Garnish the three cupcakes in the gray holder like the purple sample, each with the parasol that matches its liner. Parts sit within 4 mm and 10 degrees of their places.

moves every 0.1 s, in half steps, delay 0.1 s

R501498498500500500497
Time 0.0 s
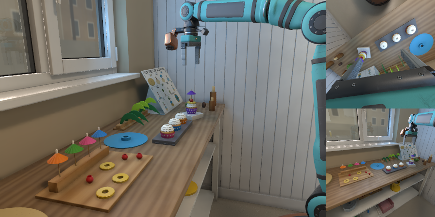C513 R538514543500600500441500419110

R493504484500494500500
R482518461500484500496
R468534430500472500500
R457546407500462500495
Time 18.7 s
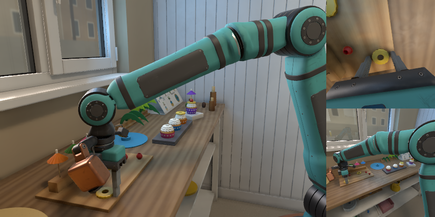C513 R466589394500600500595500470056

R502496501500500500496
R502496501500500500497
hold
R503496499500500500497
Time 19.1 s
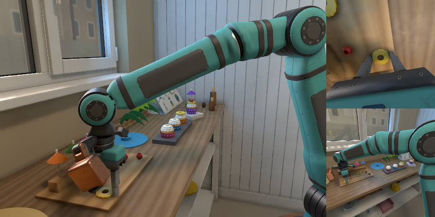C513 R466589394500600500595500470050

hold
R503498499500500500497
R502498501
hold
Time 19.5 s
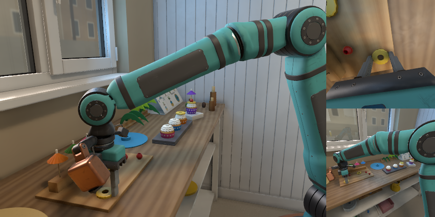C513 R466589394500600500595500470046

hold
R508478517499500502497
R516460538499500502496
R532446574499500502508
R543448600
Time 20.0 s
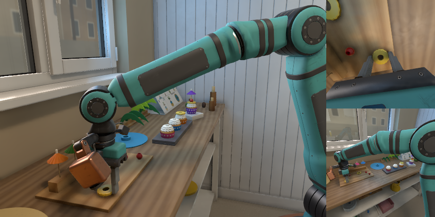C513 R467586396500600499595500470044

R551456619
R551462626
R551466626503500499500
R553468627
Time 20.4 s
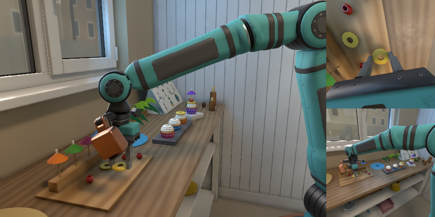C513 R475578415499600499595500470044

R553470627
R553472627
R552474629
R552474629
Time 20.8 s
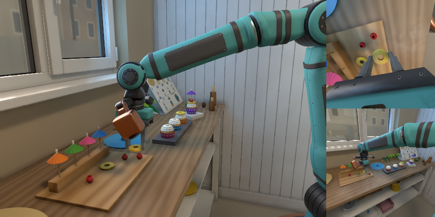C513 R483573437500600499596500470044

R553474630
R553476630
R553476630
R552478629
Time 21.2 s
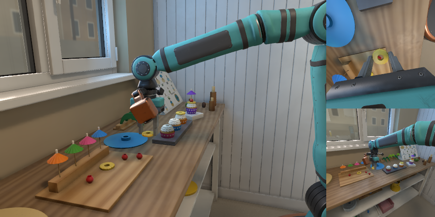C513 R492569459500600499596500470044

R552478629
R553480630
R553484630
R553486630
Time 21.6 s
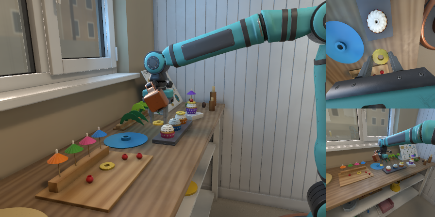C513 R501566482500600499596500470044

R552490632
R552492629
R547498617
R540500598
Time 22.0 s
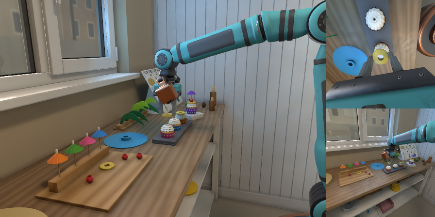C513 R510564504500600499596500470044

R526502568
R515500540
R507500516
R504500505
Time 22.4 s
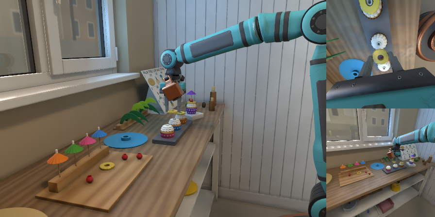C513 R515565518500600500596500470044

hold
hold
hold
hold
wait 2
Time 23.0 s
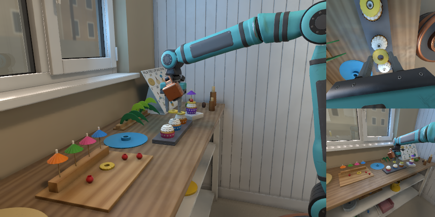C513 R516565519500600500595500470044

hold
R499498497
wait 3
R508506514
R511516528
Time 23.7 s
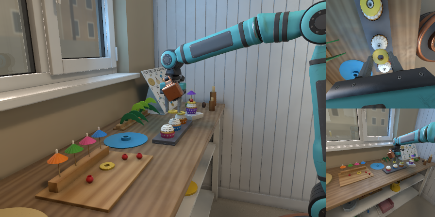C513 R515565519500600500596500470044

R511526531
R508528521
R505528510
R502528504
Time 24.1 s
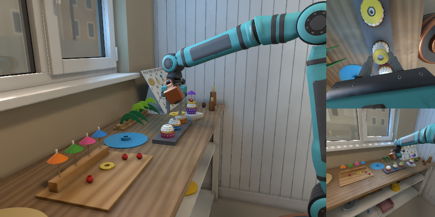C513 R517570523500600500595500470044

R503524499
R501518498
R501508498
hold
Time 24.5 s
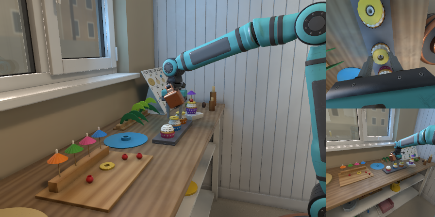C513 R517574524500600500595500470044

hold
hold
R503498499500500500516
hold
hold
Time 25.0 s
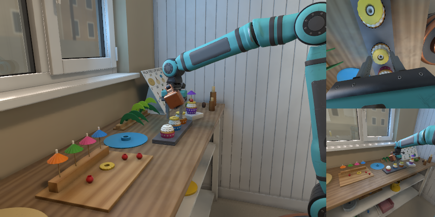C513 R517574524500600500595500470060

R501498498
R496486491
R489466479500496500500
R472456454500494500500
R453460424500492500500
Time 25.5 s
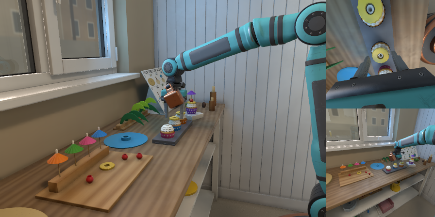C513 R516573523500600500596500471060

R438474402500486500500
R438484400500478500500
R440490404499466502500
R443494403499460502500
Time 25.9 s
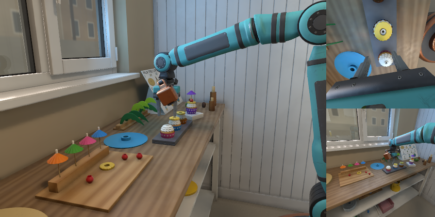C513 R507567508500600500598500478060

R437496397499456502500
R432498389500456500500
R428500384500458500500
R428500382498460499500
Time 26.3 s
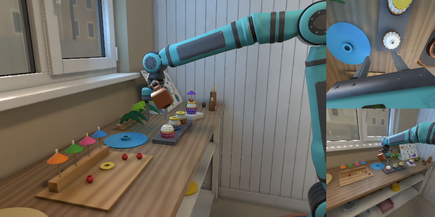C513 R496567491500600500600500503060

R426502381497462501500
R426504381497462501500
R427506383499460502500
R431508388499456502500
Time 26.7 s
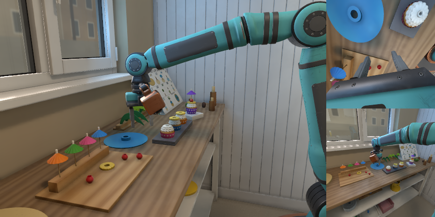C513 R483567470500600500596500527060

R437510397499454502500
R442512407499454502500
R444518408499462502500
R440528404499472502500
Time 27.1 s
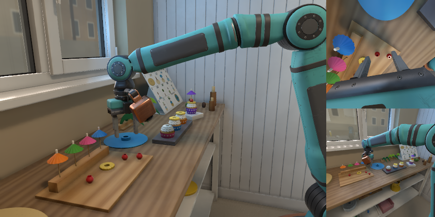C513 R471570451500600500586500552060

R442542405498482499500
R451554420498484499500
R467552447500486500500
R485538472499488502500
